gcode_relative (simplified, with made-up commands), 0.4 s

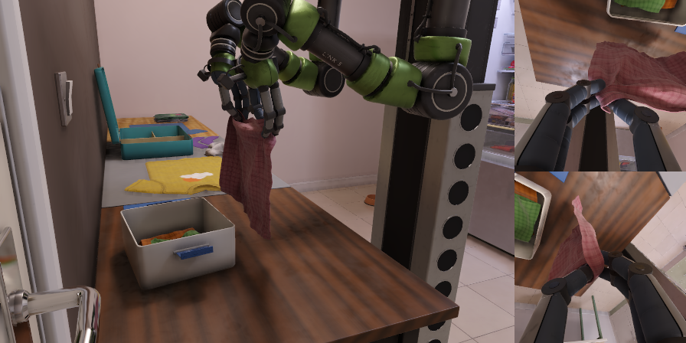R 374 -101 297, -31 0 -95, -69 -69 22, 0, tips 0 -5 145, 12 1 147, -12 2 146. L 370 95 297, -23 -6 -97, 19 -98 1, 0, tips 0 4 145, 12 -2 146, -12 -3 148. Base. Camera 627 792 425, -31 -91 -28, -95 32 1

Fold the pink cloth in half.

G4 P0
